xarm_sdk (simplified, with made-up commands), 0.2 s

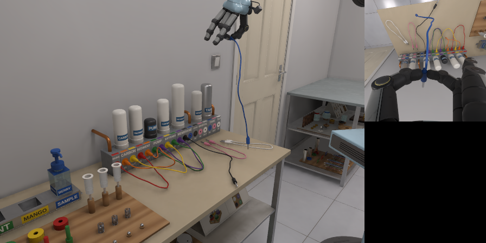R 297 676 1364, 23 17 -96, -47 88 5, 7, tips 0 -18 158, 30 102 174, 0 13 161, -30 94 177. Base. Camera -846 1053 1415, 93 -15 -33, -16 -99 0
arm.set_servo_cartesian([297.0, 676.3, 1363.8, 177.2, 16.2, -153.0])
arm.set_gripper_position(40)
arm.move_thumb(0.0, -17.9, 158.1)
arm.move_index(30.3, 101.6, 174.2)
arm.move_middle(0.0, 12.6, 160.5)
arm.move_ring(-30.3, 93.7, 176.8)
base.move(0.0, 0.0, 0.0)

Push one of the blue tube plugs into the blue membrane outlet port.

arm.set_servo_cartesian([297.9, 675.7, 1363.5, 177.1, 16.2, -153.0])
arm.set_gripper_position(0)
arm.move_thumb(0.0, -6.4, 151.6)
arm.move_index(30.3, 107.3, 170.3)
arm.move_middle(0.0, -6.4, 149.1)
arm.move_ring(-30.3, 93.8, 176.7)
base.move(0.0, 0.0, 3.9)
